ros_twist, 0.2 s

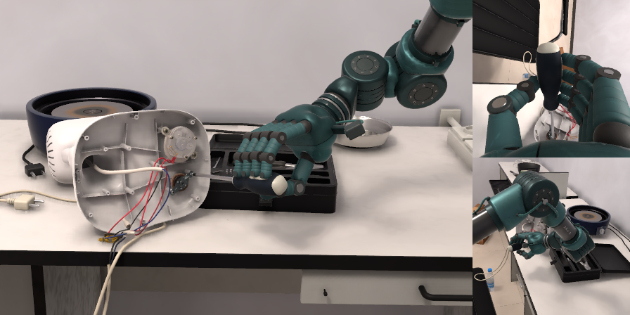R 443 356 127, -59 66 -46, -9 51 86, 24, tips 0 -23 145, 35 19 146, 12 19 146, -12 18 146, -35 16 147. Camera -571 403 510, 94 -1 -33, 0 -100 2

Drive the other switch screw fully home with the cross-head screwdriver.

twist: {linear: {x: -0.001, y: -0.001, z: 0.002}, angular: {x: 0.06, y: 0.05, z: -0.01}}
gripper: {position: 0.009}
thumb: {thumb_x: 0.000, thumb_y: 0.000, thumb_z: 0.000}
index: {index_x: 0.000, index_y: 0.000, index_z: 0.000}
middle: {middle_x: 0.000, middle_y: 0.000, middle_z: 0.000}
ring: {ring_x: 0.000, ring_y: 0.000, ring_z: 0.000}
little: {little_x: 0.000, little_y: 0.000, little_z: 0.000}
